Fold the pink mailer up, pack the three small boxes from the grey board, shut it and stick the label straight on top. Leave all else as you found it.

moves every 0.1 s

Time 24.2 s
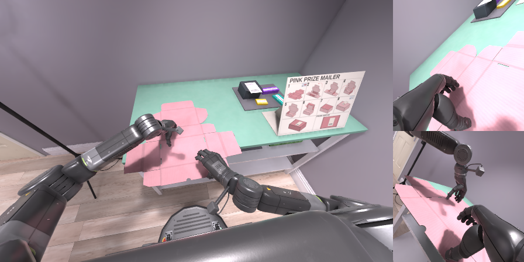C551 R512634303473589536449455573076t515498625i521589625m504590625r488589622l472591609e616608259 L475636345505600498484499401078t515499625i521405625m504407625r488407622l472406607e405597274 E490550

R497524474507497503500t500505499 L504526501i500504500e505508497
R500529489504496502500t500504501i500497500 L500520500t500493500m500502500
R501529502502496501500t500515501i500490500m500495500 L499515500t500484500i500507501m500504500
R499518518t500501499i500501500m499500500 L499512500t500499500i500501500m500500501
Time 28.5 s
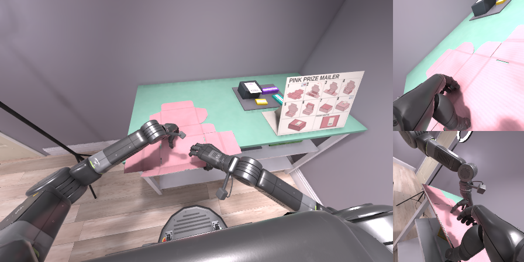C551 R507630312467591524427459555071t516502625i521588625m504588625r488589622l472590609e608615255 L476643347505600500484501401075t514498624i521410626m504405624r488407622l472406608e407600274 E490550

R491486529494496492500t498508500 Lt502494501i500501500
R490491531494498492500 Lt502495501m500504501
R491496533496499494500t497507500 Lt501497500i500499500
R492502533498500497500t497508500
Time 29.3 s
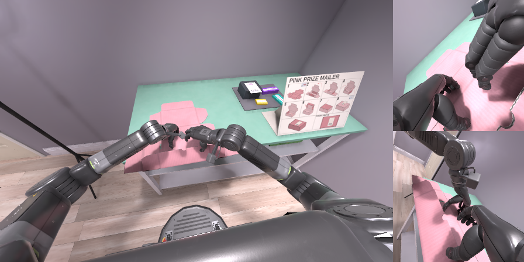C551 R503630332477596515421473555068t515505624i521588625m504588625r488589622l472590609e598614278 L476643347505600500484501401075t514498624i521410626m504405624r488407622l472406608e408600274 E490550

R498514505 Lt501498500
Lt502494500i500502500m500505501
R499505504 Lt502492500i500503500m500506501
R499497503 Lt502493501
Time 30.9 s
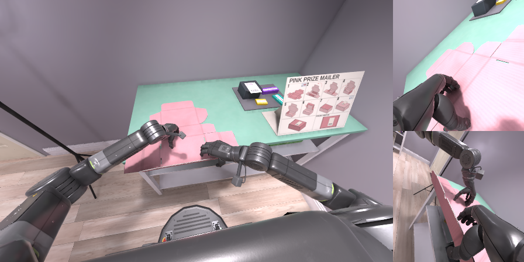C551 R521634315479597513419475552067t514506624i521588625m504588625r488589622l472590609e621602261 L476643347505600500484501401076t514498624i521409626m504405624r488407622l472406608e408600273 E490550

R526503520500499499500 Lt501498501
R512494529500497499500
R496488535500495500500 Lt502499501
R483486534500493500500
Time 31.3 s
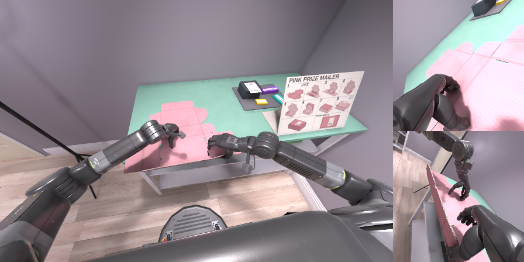C551 R529633326479597512416476549067t515506624i521588625m504588625r488589622l472590609e625594267 L476643347505600500484501401076t514498625i521409626m504405624r488407622l472406608e407600274 E490550

R473487527500491500500 Lt502496500i500501500
R467488519500491500500t500501500 Lt502494500i500502500m500504501
R463491510500491500500t500502500
R461495501500491500500 Lt501495501
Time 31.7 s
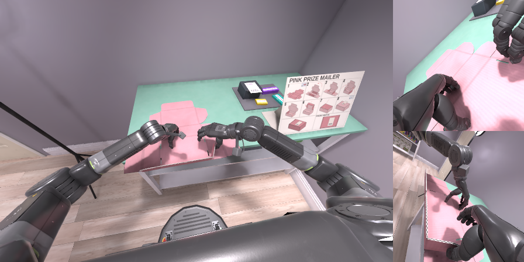C551 R516628333478597509411476538069t515504624i521588625m504588625r488589622l472590609e613600280 L476643347505600500484501401075t514498624i521411626m504405624r488407622l472406608e407600273 E490550

R462500492500492500500t500503500 Lt501497501i500499500m500504501
R464503484500493500500 Lt501498501
R473504485500495500500t501504500
R487502492500497500500 Lt501499500i500499500m500503501
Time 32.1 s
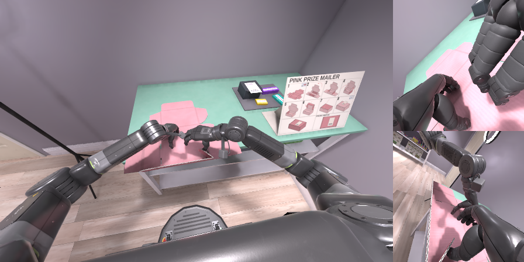C551 R503629328477597507407476528068t514505624i521588625m504588625r488589622l472590609e604605285 L476643347505600500484501401075t514498624i521410626m504405624r488407622l472406608e408600273 E490550

R496501498
Lt501498500
Lt501498500
R501500502500501500500 Lt501499501
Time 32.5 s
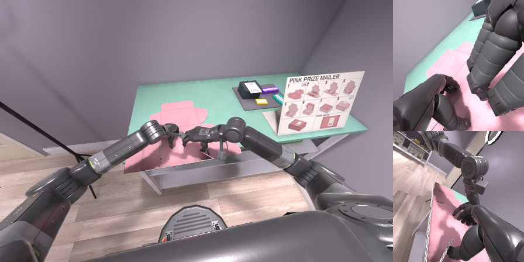C551 R502629327477597507407476527066t515507624i521588625m504588625r488589622l472590609e603606286 L476643347505600500484501401076t514498624i521409626m504405624r488407622l472406608e408600273 E490550

R511498509500503500500t501501500 Li500499500
R521496517500505500500t501500500
R526495522499506500500
R524495523500505500500t501497500i500502500m500502500r500501500l500502499 L497514496t501498500i500501500
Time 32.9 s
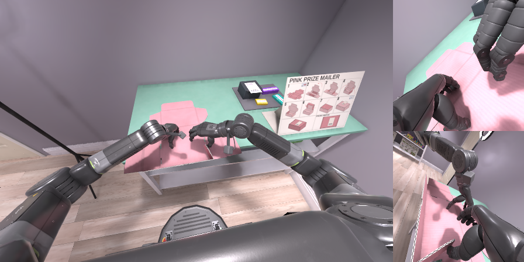C551 R511628334477597508409476534066t515507624i521588625m504588625r488589622l472590609e608603284 L476643347505600500484501401076t514498625i521409626m504405624r488407622l472406608e408600273 E490550

R516496522500501499500t500497500r500502500 L497507496t501499500i500499500
R506497520499496497500 L495497496499499499500t501501500m500502501r500499500l500499500
R494500514499491496500t499496500i500503500m500503500r500503500l500502499 L489486501496493494500t501503500i500498500m500502501l500499499
R485502507499488496500t499497500i500502500m500502500r500502500 L482476508493487488500
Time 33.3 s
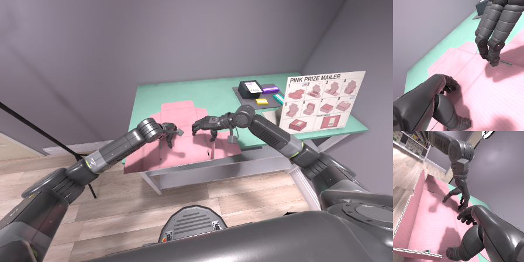C552 R512627340480598506406479527073t515503624i521591626m504591625r488592622l472592608e607599288 L474639346511599497491498400077t515499625i521407626m504407625r488406622l472407608e406599272 E490550

R481503502500487496500t500495500i500505500m500505500r500505500l500504499 L475476513490481482500
R482503500501487496500t500498500i500502500m500502500r500502500l500502500 L470482515488478479500t501500500
R483504497502488496500t500494500i500506500m500506500r500505500l500505498 L469487515487477477500e490496494
R484504493504489496500t500497500i500502500m500502500r500502500l500502499 L470488515487476477500i500499500r500501500l500497499e491496494
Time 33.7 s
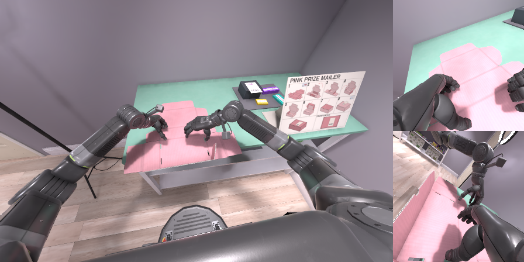C551 R506629341485599504402484511081t515499624i521595626m504594625r488595622l472595607e599600295 L465633352539592489515482403078t515500625i521407626m504406625r488406622l473409608e403597270 E490550

R486505486507489495500t500494500i500506500m500506500r500506500l500505498 L470488515488476478500t500496500i500502500m500502500
R488506481510489495500t500498500i500502500m500503500r500503500l500503499 L470489515488476478500t500499500i500501500m500501500
R490507476512490496500t500495500i500505500m500506500r500506500l500505497 L470491514487476477500t500497500m500501500
R491508473514491497500t500497500i500502500m500503500r500503500l500502499 L470492513487476477500t500501500
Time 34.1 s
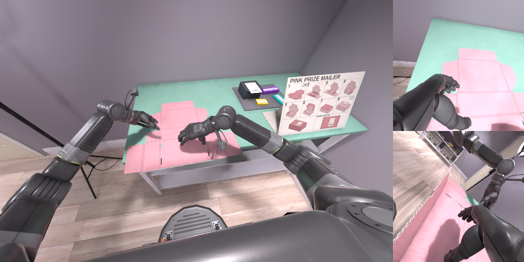C551 R501632333490598517401492492094t515492624i521601625m504601626r487602622l473599605e597601296 L452627359573568494538452421074t515497625i521408626m504408625r488407622l473406607e401597268 E490550

R492509472514491497500t500495499i500505499m500506500r500506500l499505497 L471494513487477478500
R492512471513492496500t500498500i500502500m500503500r500502500l499504498 L472496514487476478500
R496519474509494497500t500497499i500503499m500504500r500503500l499504498 L473498513487476478500
R499522479506496499500 L473500513488476478500
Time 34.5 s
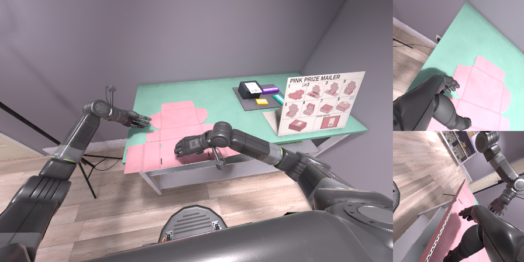C551 R498639323492594532402498481096t515489623i521605624m504606626r487606622l472603603e597605292 L440625366590541513541426447075t515498625i521408626m504408625r488407622l473406607e401598267 E490550

R501520486505498500500l500502499 L473501513488476478500
R501514492507500501500 L474501512487476478500
R501509495509500501500 L474501512487477478500
R501506496509500502500 L476504511488478479500
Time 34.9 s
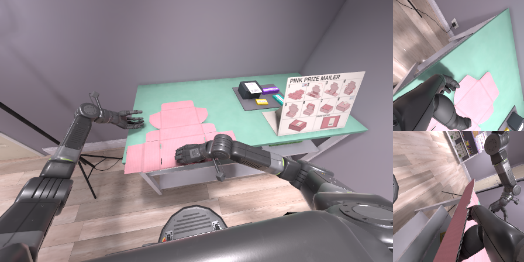C551 R498644320490590542402499480096t514488623i520606624m504607626r487607622l472604602e599608286 L429625372591516539527407475075t515498625i521408626m504408625r488407622l473406607e402599268 E490550

R501507496510500502500t501500500 L483512508491483484500
R501507497509500501500i501500500 L490520505495490491500
R501505498506500500500 L496515502498496496500
Rt503501500i502500500 L499505500
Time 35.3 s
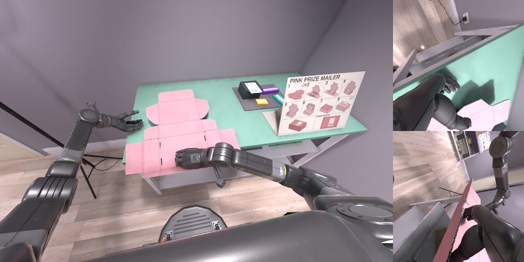C551 R498646320489585552402499480096t514487623i520606624m504607626r487607622l472604602e601610282 L425630375586507550517403484075t515498625i521408626m504409625r488407622l473406607e405600269 E490550

L501501499
L501501499500500501500
Lm500498500
Rt502501501
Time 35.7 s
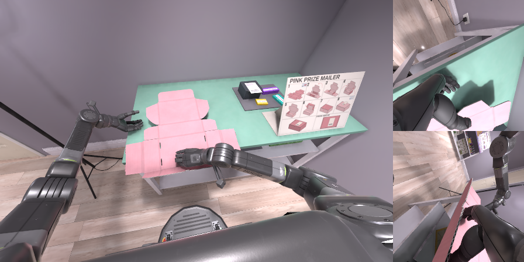C551 R498646320489585552402499480096t515487622i521606624m504607626r487607622l472604602e601610282 L425631375586508551518403485075t515498625i521408626m504409626r488407622l473406607e405600269 E490550

hold
hold
R501501500t502502500 Lm500498499
Ri501499501 L503500500m500497499
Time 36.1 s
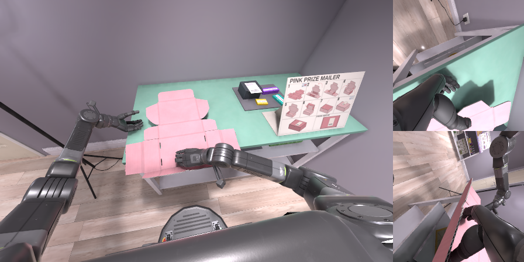C551 R498646320489585552402499480096t515488623i521606624m504607626r487607622l472604602e601610282 L425631375586508551518403485075t515498625i521408626m504409625r488407622l473406607e405600269 E490550

L517500502
Rt502502500 L532499505
Rt502503501 L539498505503501499500m499498500e509508501
R501500500499500500500t502503501 L539497505505501498500
